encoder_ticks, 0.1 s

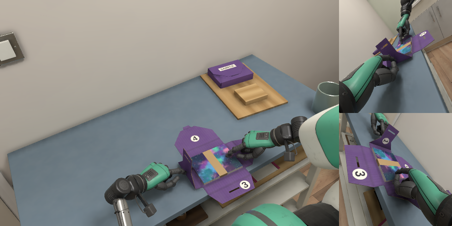R joints 42 54 -53 126 43 -49 20, 451 -58 4, 15 16 -98, 69 69 22, 0, tips 33 78 95, 29 112 121, 5 40 64, -10 38 58, -22 37 54. L joints 17 42 -2 100 96 -75 -63, 480 227 7, 13 -37 -92, -30 87 -39, 0, tips 33 -78 94, 29 -108 122, 5 -40 64, -10 -38 59, -22 -37 55. Torso joints 218. Base. Camera -66 415 822, 70 -28 -66, -43 -90 -8
2531,2660,1439,3485,2541,1486,2276,0,33,78,95,29,112,121,5,40,64,-10,38,58,-22,37,54,2243,2529,2029,3180,3146,1196,1327,0,33,-78,94,29,-108,122,5,-40,64,-10,-38,59,-22,-37,55,218,0,0,2048

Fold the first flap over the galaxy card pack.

2535,2655,1436,3480,2543,1475,2274,0,34,78,95,28,106,123,6,40,64,-10,38,58,-23,37,55,2253,2529,2021,3202,3137,1200,1356,0,33,-79,94,29,-110,121,5,-40,65,-10,-38,59,-22,-37,55,218,0,0,2048
